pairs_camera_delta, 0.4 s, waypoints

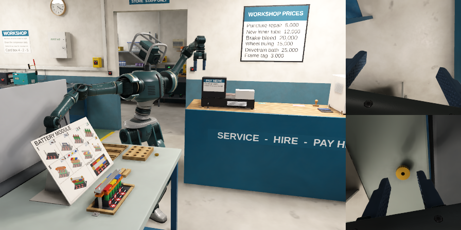R -626 238 1390, 1 97 24, -99 -3 15, 42. L 201 -345 1938, -1 97 23, 61 -18 77, 110. Base. Camera 610, 1 -97 -23

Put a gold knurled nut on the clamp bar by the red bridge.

R: position x=+0 y=+32 z=+8 rotation rx=-0.6 ry=-0.1 rz=+0.4 | L: position x=+0 y=+0 z=+0 | base forward=+0 left=+0 turn_left=+0.0
